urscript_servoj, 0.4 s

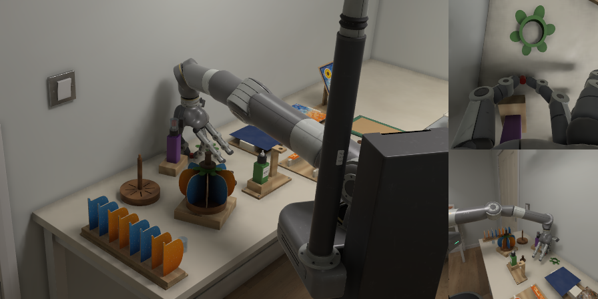R joints -32 77 -42 36 12 89 113, 791 238 25, 3 -7 -100, -64 -76 3, 12, tips 0 -19 176, 30 125 157, 0 15 179, -30 125 157. Torso joints 778. Base. Camera -1093 693 1050, 85 -26 -46, -26 -96 5
servoj([-0.5509, 1.3507, -0.7366, 0.6245, 0.2129, 1.5468, 1.9683])
rq_move(236)
set_thumb([0.000, -0.019, 0.176])
set_index([0.030, 0.125, 0.157])
set_middle([0.000, 0.015, 0.179])
set_ring([-0.030, 0.125, 0.157])
set_torso([0.778])
set_base([0.000, 0.000, 0.0000])

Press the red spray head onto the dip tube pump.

servoj([-0.5871, 1.2345, -0.7300, 0.7544, 0.1924, 1.5286, 1.7693])
rq_move(255)
set_thumb([0.000, -0.006, 0.170])
set_index([0.030, 0.116, 0.164])
set_middle([0.000, -0.006, 0.169])
set_ring([-0.030, 0.116, 0.164])
